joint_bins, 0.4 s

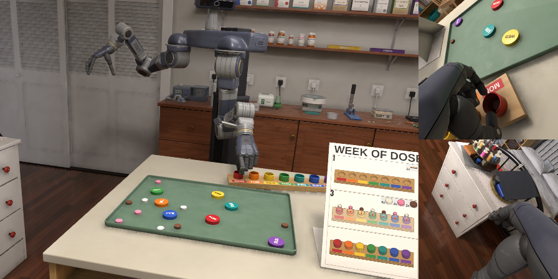R joints 80 78 -53 115 68 -100 36, 420 -370 1100, 0 0 -100, 97 -26 0, 96, tips 15 -12 123, 21 106 124, 4 106 125, -13 107 122, -28 104 102. L joints 36 -12 33 124 11 -77 -6, 208 484 839, 0 0 -100, -51 -86 0, 16, tips 17 -25 107, 17 -69 108, 6 -43 72, -10 -42 62, -21 -39 57. Torso joints 576. Base. Camera 1013 1368 1290, -57 -77 -27, -81 58 7

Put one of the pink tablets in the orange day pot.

128 128 128 128 128 128 128 255 128 128 128 128 128 128 128 128 128 128 128 128 128 128 128 121 141 128 132 136 110 109 43 128 128 128 128 128 128 128 128 128 128 128 130 128 128 129 128 128 128 128
